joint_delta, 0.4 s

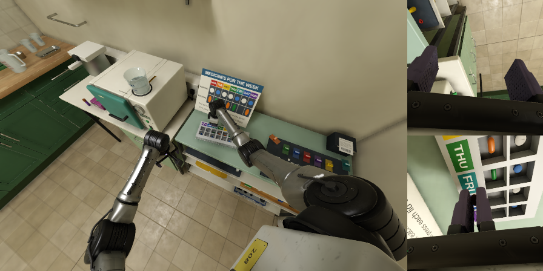R joints 29 20 7 59 13 -92 -45, 552 -457 954, 0 0 -100, -49 87 0, 8. L joints 51 -1 -64 74 45 -100 62, 512 -76 1077, 0 0 -100, 0 100 0, 94. Torso joints 582. Base. Camera 210 -45 1714, 37 -34 -87, -67 -74 0

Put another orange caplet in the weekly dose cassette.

R580445451362463580525492 L500500500499500500500500
